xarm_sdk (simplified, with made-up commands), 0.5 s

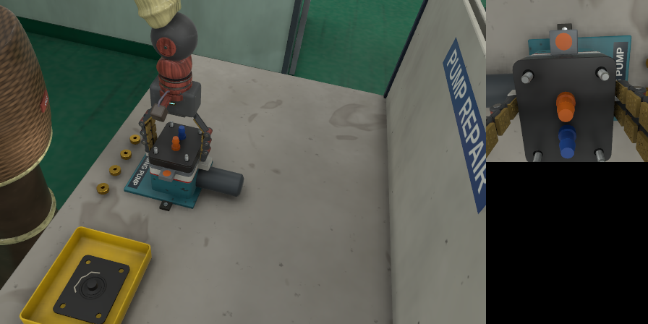R 524 -194 108, 0 0 -100, -93 36 0, 111. Camera 525 -852 737, 16 69 -71, 99 -13 10
arm.set_servo_cartesian([524.2, -194.0, 107.8, 179.8, 0.1, -111.1])
arm.set_gripper_position(718)

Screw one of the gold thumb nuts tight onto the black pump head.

arm.set_servo_cartesian([522.9, -194.1, 181.9, 180.1, 0.1, -111.1])
arm.set_gripper_position(460)
